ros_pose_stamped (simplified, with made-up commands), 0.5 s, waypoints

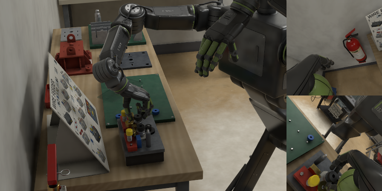R 445 -141 968, 2 3 -100, -99 13 -2, 30, tips 15 24 125, 24 70 126, 6 69 125, -10 42 64, -22 40 58. L 403 212 1278, 0 0 -100, -100 0 0, 96, tips 15 12 123, 21 -106 124, 4 -106 125, -13 -107 122, -28 -104 102. Base. Camera 1109 1028 1766, -45 -76 -47, -85 53 -4
right_pose: {position: {x: 0.4453, y: -0.1406, z: 0.9683}, orientation: {x: -0.660, y: 0.751, z: 0.004, w: 0.017}}
right_gripper: {position: 0.0302}
right_thumb: {thumb_x: 0.0153, thumb_y: 0.0242, thumb_z: 0.1248}
right_index: {index_x: 0.0238, index_y: 0.0698, index_z: 0.1257}
right_middle: {middle_x: 0.0063, middle_y: 0.0691, middle_z: 0.1254}
right_ring: {ring_x: -0.0101, ring_y: 0.0417, ring_z: 0.0636}
right_little: {little_x: -0.0216, little_y: 0.0397, little_z: 0.0581}
left_pose: {position: {x: 0.4031, y: 0.2117, z: 1.2783}, orientation: {x: 0.708, y: -0.706, z: -0.001, w: 0.001}}
left_gripper: {position: 0.0960}
left_thumb: {thumb_x: 0.0150, thumb_y: 0.0120, thumb_z: 0.1231}
left_index: {index_x: 0.0211, index_y: -0.1056, index_z: 0.1242}
left_middle: {middle_x: 0.0040, middle_y: -0.1062, middle_z: 0.1253}
left_ring: {ring_x: -0.0125, ring_y: -0.1069, ring_z: 0.1215}
left_little: {little_x: -0.0281, little_y: -0.1044, little_z: 0.1022}
base: {forward: 0.0000, left: 0.0000, turn_left: 0.000}

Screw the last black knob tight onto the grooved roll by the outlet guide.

right_pose: {position: {x: 0.4472, y: -0.1383, z: 0.9689}, orientation: {x: -0.960, y: 0.279, z: 0.001, w: 0.008}}
right_gripper: {position: 0.0299}
right_thumb: {thumb_x: 0.0149, thumb_y: 0.0228, thumb_z: 0.1248}
right_index: {index_x: 0.0238, index_y: 0.0700, index_z: 0.1257}
right_middle: {middle_x: 0.0063, middle_y: 0.0690, middle_z: 0.1254}
right_ring: {ring_x: -0.0101, ring_y: 0.0407, ring_z: 0.0652}
right_little: {little_x: -0.0206, little_y: 0.0387, little_z: 0.0597}
left_pose: {position: {x: 0.4030, y: 0.2115, z: 1.2783}, orientation: {x: 0.708, y: -0.706, z: 0.000, w: 0.001}}
base: {forward: -0.0003, left: 0.0004, turn_left: 0.000}
